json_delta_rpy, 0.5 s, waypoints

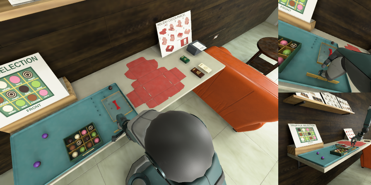R -3 474 74, -28 9 -96, 29 96 0, 2, tips 15 34 124, 16 60 125, 6 43 74. Base. Head 55 58. Camera -21 230 797, 30 43 -85, 82 -57 0

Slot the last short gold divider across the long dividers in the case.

{"arm": {"position": {"x": 11.5, "y": -6.5, "z": -31.9}, "rotation": {"roll": 0.0, "pitch": 0.0, "yaw": -1.4}, "thumb": {"thumb_x": 0.0, "thumb_y": 0.3, "thumb_z": 0.0}, "index": {"index_x": -0.4, "index_y": 0.2, "index_z": 0.0}, "middle": {"middle_x": 0.0, "middle_y": -0.1, "middle_z": 0.4}}, "head": {"pan": -0.1, "tilt": 0.0}}
